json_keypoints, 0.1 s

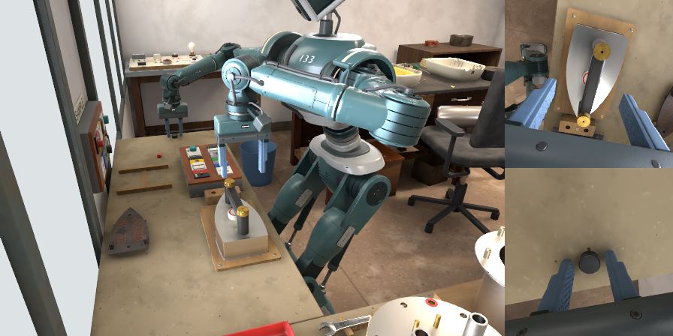R 422 -436 17, 2 -1 -100, 99 -10 2, 37. L 399 297 195, 0 0 -100, 99 -11 0, 75. Base. Camera 649 979 560, -33 -83 -45, -93 37 0
{"right": {"points": [420.4, -435.0, 136.8, 394.1, -433.3, 16.4, 450.4, -439.1, 17.3]}, "left": {"points": [399.2, 296.3, 315.2, 446.5, 291.4, 195.2, 352.4, 302.1, 195.1]}, "base": [0.0, 0.0, 0.000]}

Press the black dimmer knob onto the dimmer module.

{"right": {"points": [420.4, -435.0, 136.8, 405.0, -434.4, 16.6, 439.5, -438.0, 17.1]}, "left": {"points": [399.4, 296.1, 315.2, 446.6, 291.1, 195.3, 352.5, 301.8, 195.2]}, "base": [0.1, -0.1, 0.000]}
